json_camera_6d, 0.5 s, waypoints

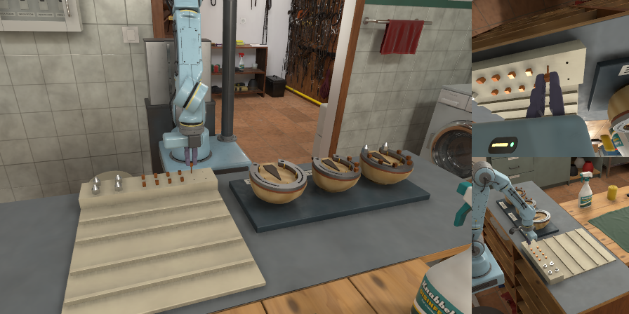R -125 11 897, -4 90 44, 95 -11 30, 8. Base. Camera 486, 3 -90 -44
{"arm": {"position": [-0.125, 0.011, 0.897], "rotation": [-0.320, -0.423, 0.848, 0.947, -0.109, 0.303], "gripper": 0.008}, "base": [0.000, 0.000, 0.000]}

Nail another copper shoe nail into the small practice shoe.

{"arm": {"position": [-0.057, -0.041, 0.855], "rotation": [-0.320, -0.423, 0.848, 0.947, -0.110, 0.302], "gripper": 0.000}, "base": [0.000, 0.000, 0.000]}
